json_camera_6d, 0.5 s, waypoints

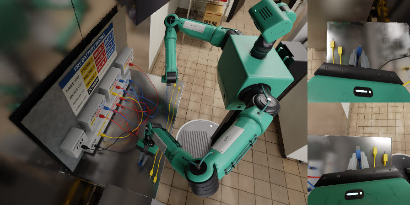R 109 -165 1359, -2 -1 100, 100 7 2, 14. L -68 326 975, -33 90 29, -88 -40 25, 14. Base. Camera 1043, 5 -61 -79
{"right": {"position": [0.109, -0.165, 1.359], "rotation": [0.071, -0.997, -0.005, 0.997, 0.071, 0.018], "gripper": 0.014}, "left": {"position": [-0.068, 0.326, 0.975], "rotation": [-0.345, 0.175, -0.922, -0.879, -0.405, 0.252], "gripper": 0.014}, "base": [0.000, 0.000, 0.000]}

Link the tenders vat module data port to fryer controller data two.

{"right": {"position": [0.044, -0.233, 1.306], "rotation": [-0.369, -0.925, -0.095, 0.856, -0.378, 0.354], "gripper": 0.000}, "left": {"position": [-0.090, 0.203, 0.970], "rotation": [-0.641, -0.059, -0.765, -0.525, -0.694, 0.493], "gripper": 0.000}, "base": [0.000, 0.000, 0.000]}
